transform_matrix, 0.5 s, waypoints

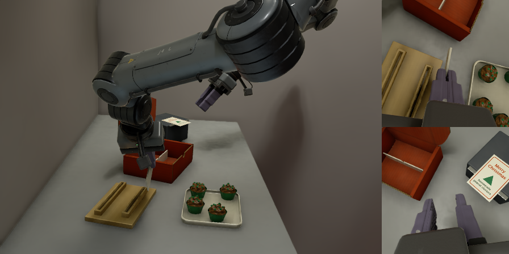R 402 -177 159, 52 37 -77, 57 -82 -1, 30. L 413 212 108, 4 -60 -80, -95 -27 16, 2. Base. Camera 71 1015 475, 28 -91 -30, -95 -31 6
right matrix: 0.634 0.568 0.525 0.402 0.433 -0.823 0.367 -0.177 0.640 -0.005 -0.768 0.159; gripper: 0.030
left matrix: 0.316 -0.948 0.037 0.413 -0.753 -0.275 -0.598 0.212 0.577 0.161 -0.800 0.108; gripper: 0.002
base: 0.000 0.000 0.000

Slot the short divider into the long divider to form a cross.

right matrix: 0.678 0.543 0.495 0.394 0.337 -0.829 0.447 -0.165 0.653 -0.136 -0.745 0.160
left matrix: 0.562 -0.825 0.054 0.396 -0.499 -0.390 -0.773 0.176 0.659 0.408 -0.632 0.136; gripper: 0.000
